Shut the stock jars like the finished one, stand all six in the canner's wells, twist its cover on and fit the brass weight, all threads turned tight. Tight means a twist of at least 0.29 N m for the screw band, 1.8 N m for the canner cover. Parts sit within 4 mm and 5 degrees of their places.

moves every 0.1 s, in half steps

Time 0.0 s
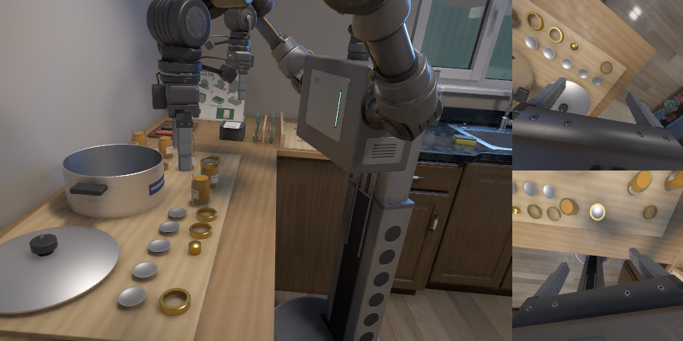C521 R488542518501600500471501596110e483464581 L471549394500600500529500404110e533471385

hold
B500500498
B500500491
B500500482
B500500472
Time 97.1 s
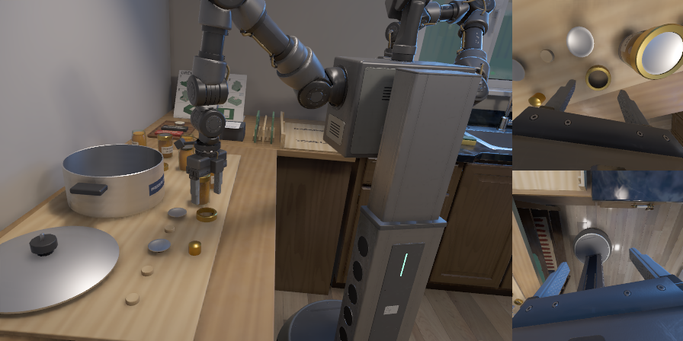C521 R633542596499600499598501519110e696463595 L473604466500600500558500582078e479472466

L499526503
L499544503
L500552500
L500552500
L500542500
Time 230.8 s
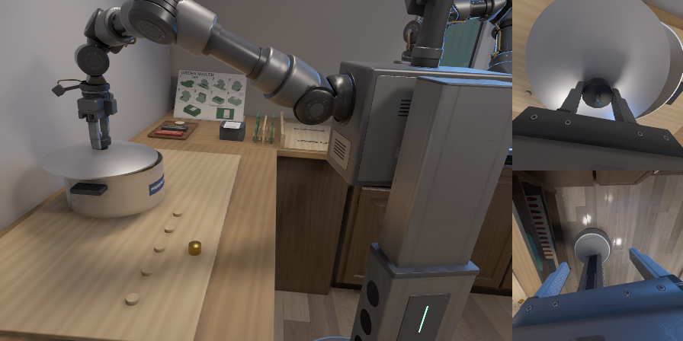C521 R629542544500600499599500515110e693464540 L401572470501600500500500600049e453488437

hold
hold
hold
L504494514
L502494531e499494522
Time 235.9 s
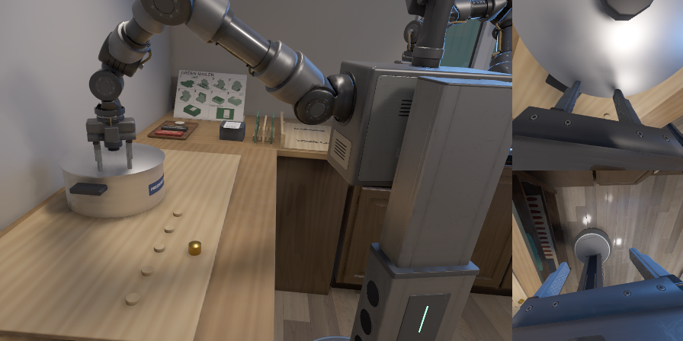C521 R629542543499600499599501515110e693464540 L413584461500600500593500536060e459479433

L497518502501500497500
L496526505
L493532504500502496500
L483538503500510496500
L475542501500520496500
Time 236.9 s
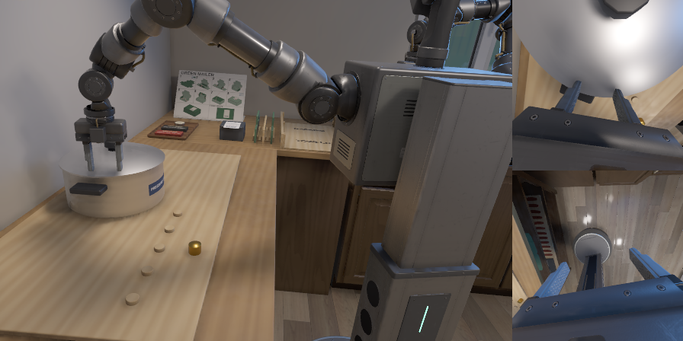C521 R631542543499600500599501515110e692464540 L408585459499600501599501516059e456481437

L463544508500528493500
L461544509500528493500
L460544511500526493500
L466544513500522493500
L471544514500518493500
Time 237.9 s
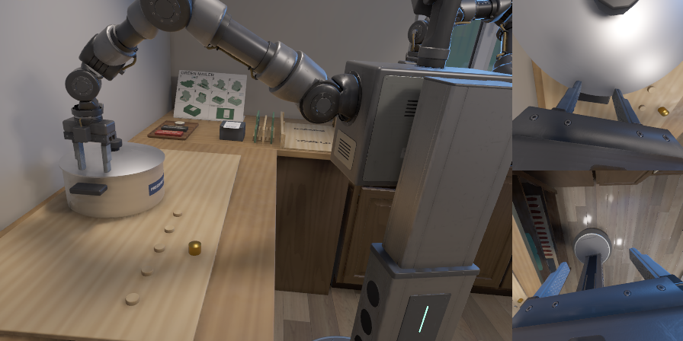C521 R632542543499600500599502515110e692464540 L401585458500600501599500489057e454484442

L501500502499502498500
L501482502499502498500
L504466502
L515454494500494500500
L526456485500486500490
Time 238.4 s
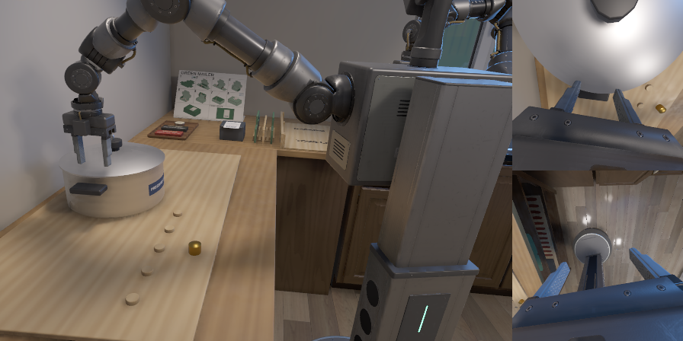C521 R629542544500600499599500514110e693464540 L402579458500600500599500489060e458477441

R502500499 L542478476500468500500
L558502469500450500500
L581526460500432500500
L603536450499418498500
R505502497 L615542447499410498500
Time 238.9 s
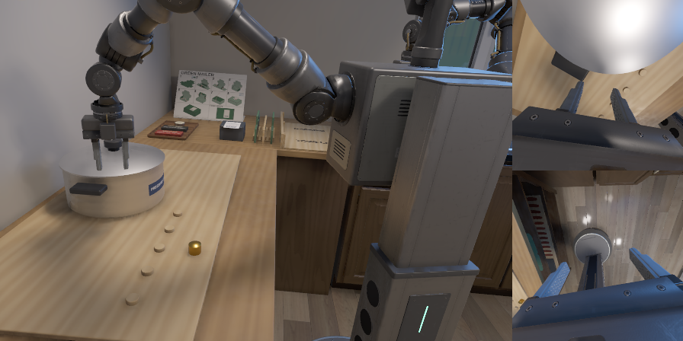C521 R629542544500600499599500515110e692464540 L419581449500600500593500538050e467473425

L618542448500410500500
L617546446500408500500
R498500501 L614548445502408499500
L611548445501408497500
L611546445499410498500
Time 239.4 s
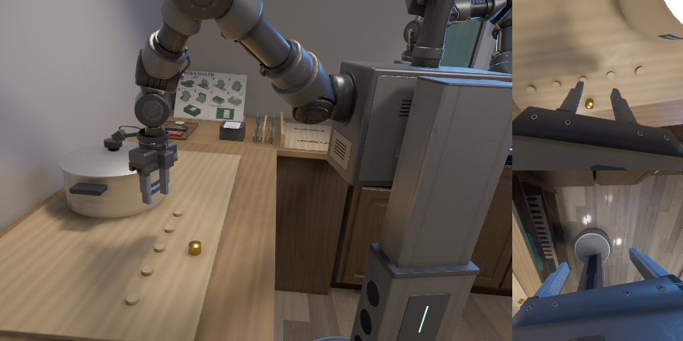C521 R629542543499600499599501515110e692464540 L449592435500600500536500593050e478476404

L609542448499412498500
L598538454500422500500e534512459
L572528465499442498500e519498484
L545518478499462498500e504490507
L522510490499482498500e497490511
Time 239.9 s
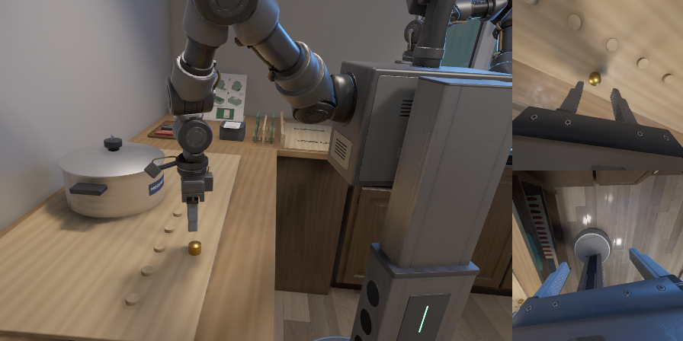C521 R629542543499600500599501515110e693464540 L471601424500600500477500597050e485477397

L505504497500494500500e497496506
hold
hold
hold
hold
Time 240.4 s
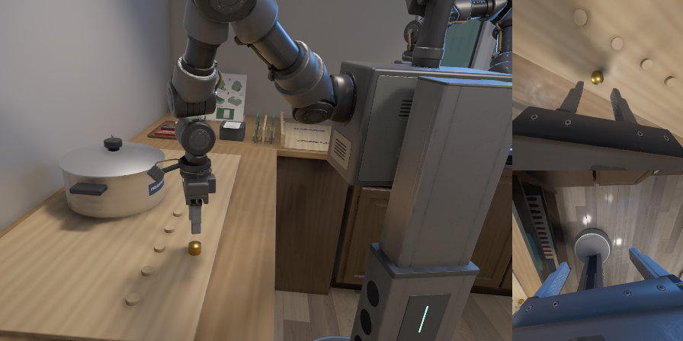C521 R629542543499600500599501515110e693464540 L471601424500600500474500597050e485477398

L498502501
hold
hold
L499500498
hold
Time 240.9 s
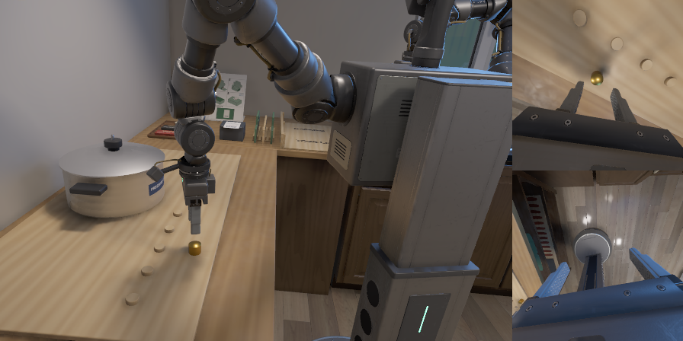C521 R629542543499600499599501515110e693464540 L471602424500600500474500597050e485477398

hold
L500514500e484504509
L502528499e467510519
L502546499e449522527
L500556500e447540519
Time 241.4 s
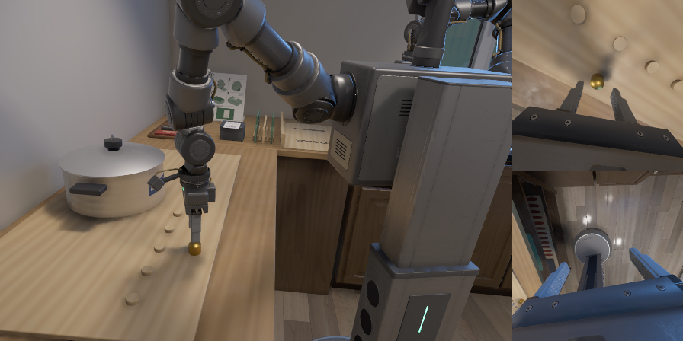C521 R629542543499600499599501515110e693464540 L471608424500600500474500597050e479479401

L500556500e457548506
L500546500
L502530499
L502518499500500500467
hold
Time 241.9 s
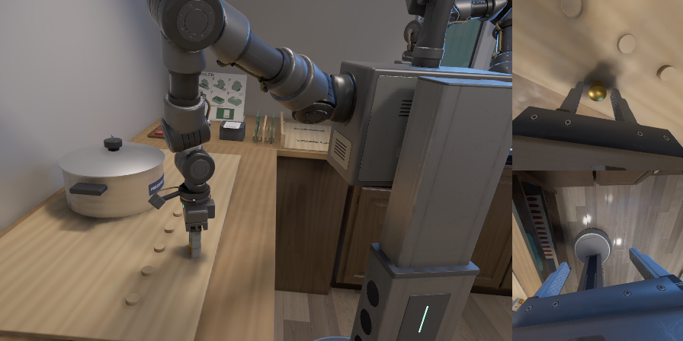C521 R629542543499600500599501515110e693464540 L471618424500600500474500597050e472489401

hold
hold
hold
L502500499
L502496499
L500482500
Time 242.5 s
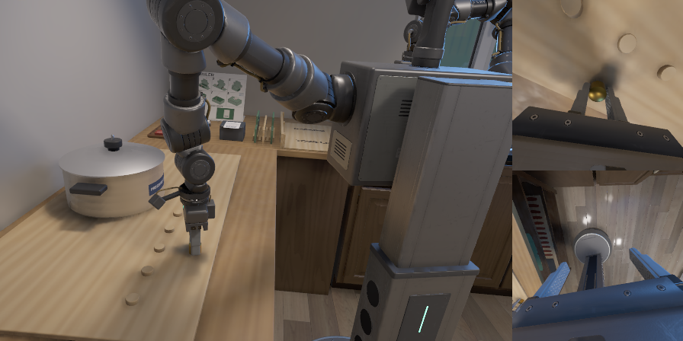C521 R629542543499600499599501515110e693464540 L471617424500600500474500597029e471489401

L496462500
L486438504500502500500
L470418508500506500500
L442408515500510500500
L417408525500514500500
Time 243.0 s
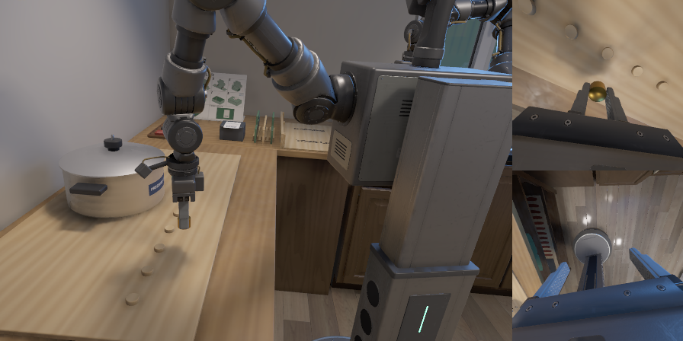C521 R629542543499600500599501515110e692464540 L462598426500600500479500598029e479473407

L398416536500516500500
L390426545500518500500
L386434555500518500500
L389442564501520502500
L396446576501520502500
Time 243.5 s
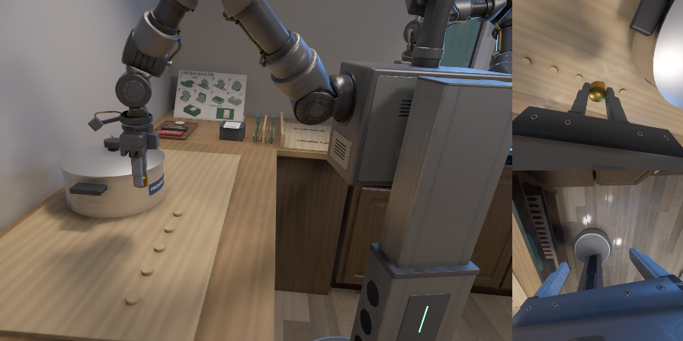C521 R629542543499600500599501515110e693464540 L434581440500600500496500600029e477464423

L401448588501520502500
L408450597500520500500
L416452606500520500500
L429452613501520502500
L438452617501520502500
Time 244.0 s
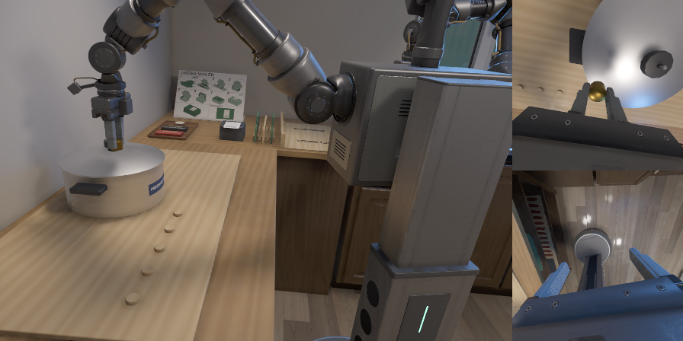C521 R629542543500600500599501515110e693464540 L412568467500600500514500599029e468465443

L452456616501520502500
L463464607500518500500
L474480582500514500500
L484498553503508501500
L494504522
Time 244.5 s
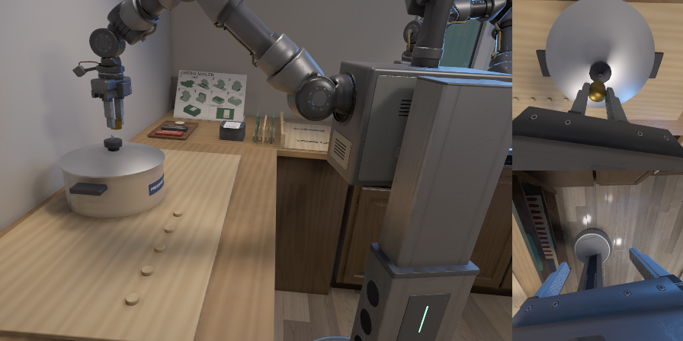C521 R629542544499600499599501515110e693464540 L405563488500600499525500597029e464467461

hold
L501498497500500500500
hold
hold
hold
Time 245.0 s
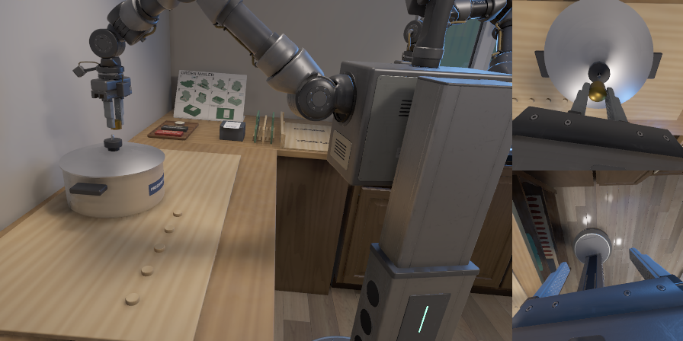C521 R629542544499600499599501515110e693464540 L405563488500600500526500597029e463468461

hold
hold
L503496498
hold
hold
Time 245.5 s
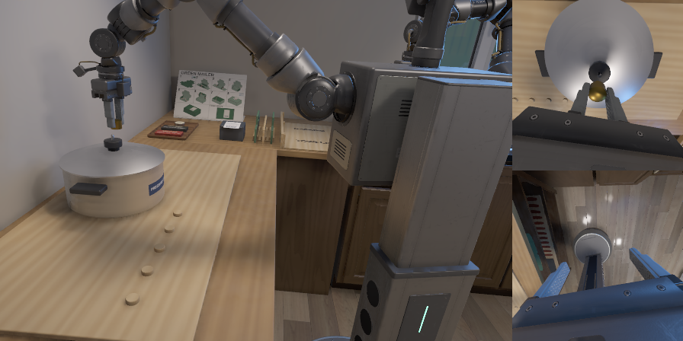C521 R629542543499600499599501515110e693464540 L405563488500600500526500597029e464468461

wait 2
L499500498
L497500499
L497502502
L495502503
L494504501
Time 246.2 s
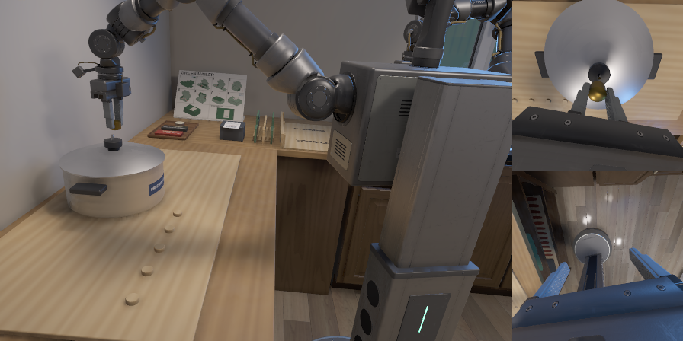C521 R629542543499600499599501515110e693464540 L404563488500600500526500597029e463468462

L492504502
L492504502
L492504502
L492506502
L494506501
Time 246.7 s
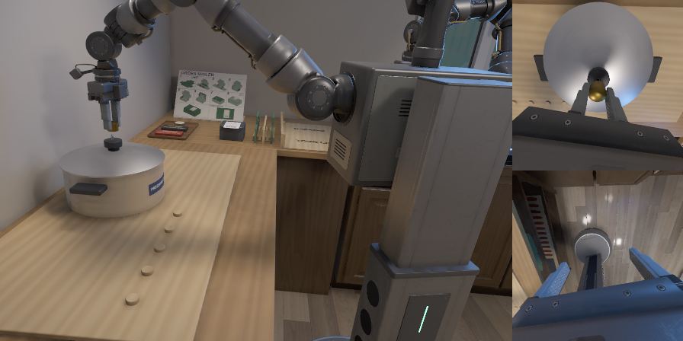C521 R629542543499600499599501515110e693464540 L402565489500600500526500597029e461470463

L494508501
L497508502
L498508501
L500508500
L500510500
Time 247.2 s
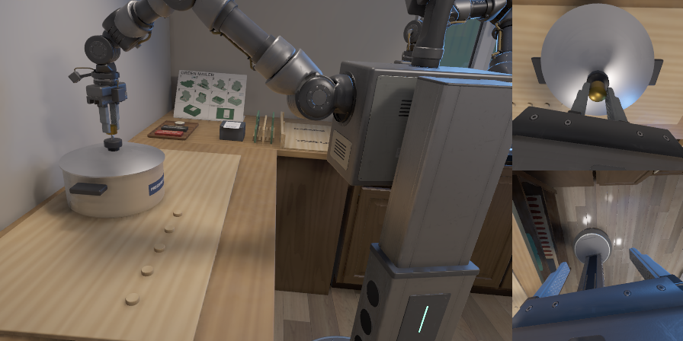C521 R629542543499600499599501515110e693464540 L401567489500600500526500597029e460472464

L500510500
L500510500
L500510500
L500510500
L500510500
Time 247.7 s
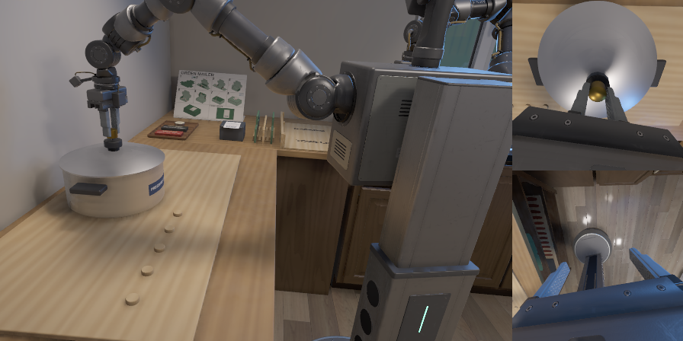C521 R629542543499600499599501515110e693464540 L401570489500600500526500597029e459473464

L500510500
L500508500
L500504500
hold
hold
L500502500500500500517
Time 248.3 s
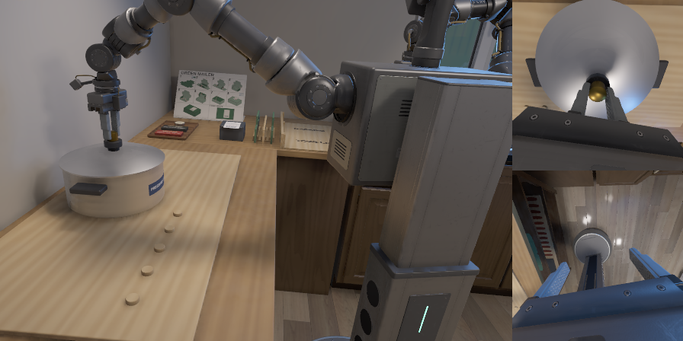C521 R629542543499600499599501515110e693464540 L401572489500600500526500597029e458474463

hold
hold
hold
L502490499
L502476499
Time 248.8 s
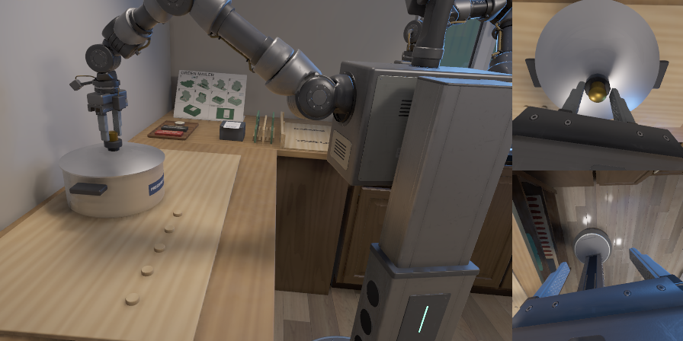C521 R629542543499600499599501515110e693464540 L401572489500600500526500597046e458474463

L503460498
L506448499
L527446494
L559454486
L586464480
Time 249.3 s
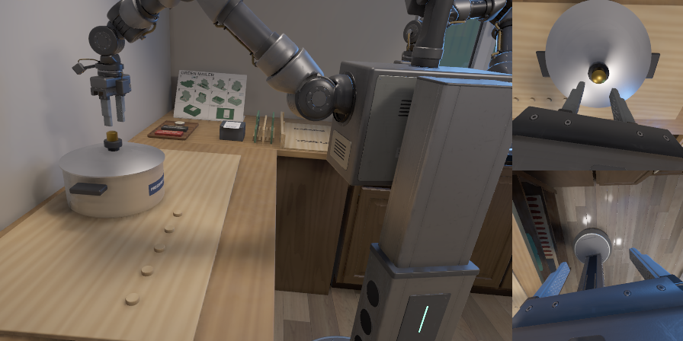C521 R629542544500600499599501515110e692464540 L404561488500600500526500597046e465466460

L600468477e550452434
L586474478e537472428
L561482485e519490441
L533492493e507500464
L512500497e501502486
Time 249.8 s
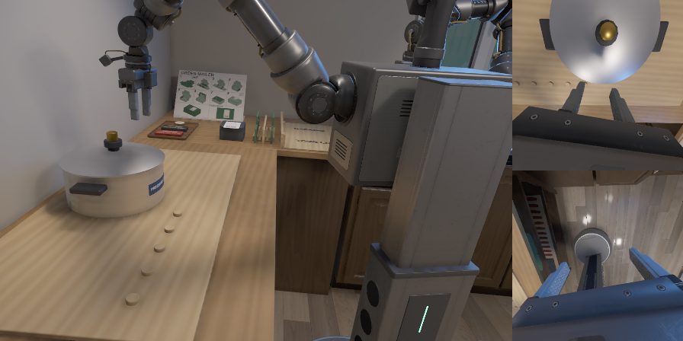C521 R629542543499600500599501515110e693464540 L425554483499600500526500597046e473459445

L503502501e499502498
hold
hold
hold
hold
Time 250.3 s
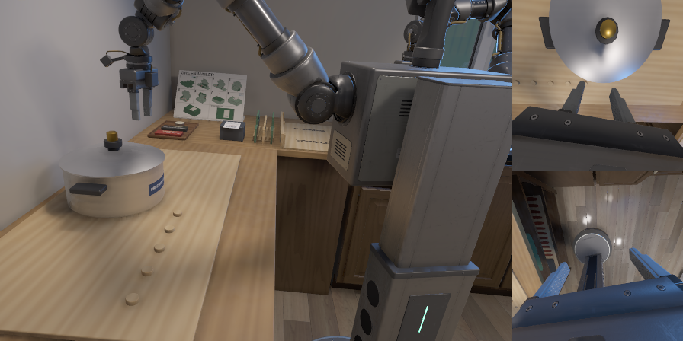C521 R629542543499600499599501515110e693464540 L425554484500600500526500597046e473459445

hold
hold
hold
hold
hold
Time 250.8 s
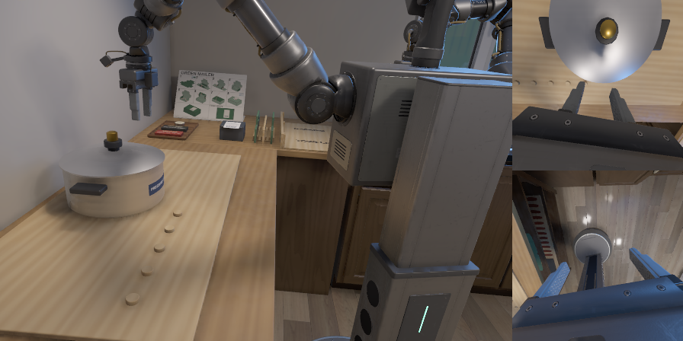C521 R629542543499600499599501515110e693464540 L425555484500600500526500597046e473459445

hold
hold
hold
hold
hold
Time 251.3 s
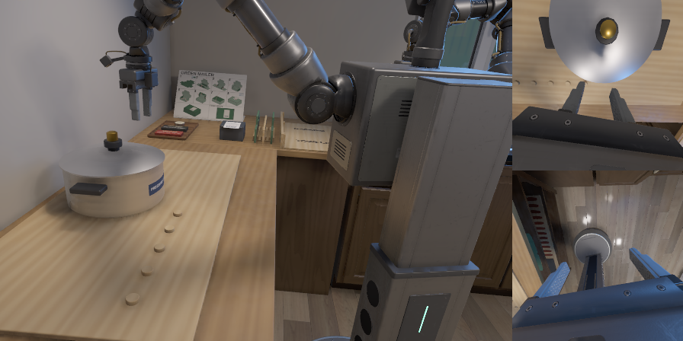C521 R629542543499600499599501515110e693464540 L425555484500600500526500597046e473459445

done
